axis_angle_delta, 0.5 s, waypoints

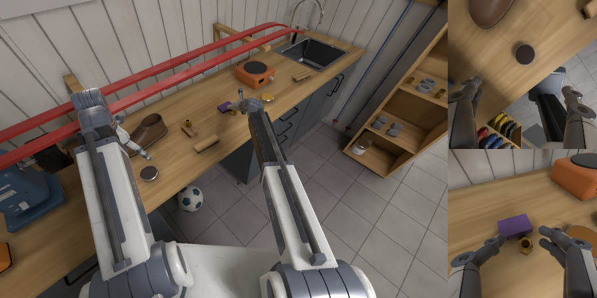R 893 -9 80, 74 32 -59, 40 -92 -1, 54, tips 0 -36 145, 12 34 147, -12 35 147. L 424 376 215, 0 0 -100, 0 -100 0, 126, tips 0 75 145, 12 -74 147, -12 -74 147. Camera 36 4 791, 61 3 -79, 5 -100 0

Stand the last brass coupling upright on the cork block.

right position: 0.3 -0.5 -0.6; rotation: 0.15 -0.51 -0.85 0.6; gripper: 5.4; thumb: 0.0 0.0 0.0; index: 0.0 0.0 0.0; middle: 0.0 0.0 0.0
left position: 0.0 0.0 0.0
